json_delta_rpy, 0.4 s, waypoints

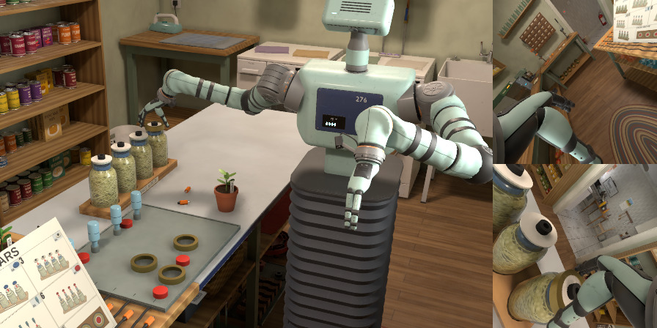R -150 -759 187, -19 -2 -98, 23 -97 -3, 81, tips 13 -10 103, 18 89 104, 4 89 106. L 554 109 323, 0 0 -100, -100 0 0, 81, tips 13 10 103, 18 -89 104, 3 -90 105. Base. Camera 1678 261 901, -87 -31 -39, -34 94 2

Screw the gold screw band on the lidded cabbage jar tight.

{"right": {"position": {"x": -5.3, "y": 0.8, "z": 0.9}, "rotation": {"roll": -0.2, "pitch": -0.6, "yaw": 52.5}, "thumb": {"thumb_x": 0.1, "thumb_y": -0.2, "thumb_z": 0.0}, "index": {"index_x": 0.0, "index_y": -0.2, "index_z": 0.1}, "middle": {"middle_x": 0.0, "middle_y": 0.2, "middle_z": 0.0}}, "left": {"position": {"x": 0.1, "y": -0.4, "z": 0.1}, "rotation": {"roll": 0.0, "pitch": 0.1, "yaw": 0.0}}, "base": {"forward": 0.1, "left": 0.0, "turn_left": 0.0}}
